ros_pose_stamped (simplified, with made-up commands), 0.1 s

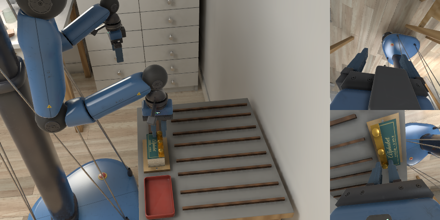R 320 -231 74, -1 0 -100, -97 26 1, 21. L 281 280 90, 0 0 -100, 0 -100 0, 94. Base. Camera 143 -1017 880, 19 73 -66, 95 -29 -5
right_pose: {position: {x: 0.3203, y: -0.2310, z: 0.0739}, orientation: {x: 0.608, y: -0.794, z: -0.003, w: 0.003}}
right_gripper: {position: 0.0214}
left_pose: {position: {x: 0.2812, y: 0.2801, z: 0.0902}, orientation: {x: -1.000, y: 0.000, z: 0.000, w: 0.000}}
left_gripper: {position: 0.0940}
base: {forward: 0.0000, left: 0.0000, turn_left: 0.000}

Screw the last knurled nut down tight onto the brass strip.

right_pose: {position: {x: 0.3204, y: -0.2310, z: 0.0743}, orientation: {x: 0.786, y: -0.618, z: -0.003, w: 0.001}}
left_pose: {position: {x: 0.2811, y: 0.2800, z: 0.0902}, orientation: {x: -1.000, y: 0.000, z: 0.000, w: 0.000}}
base: {forward: 0.0001, left: 0.0000, turn_left: 0.000}
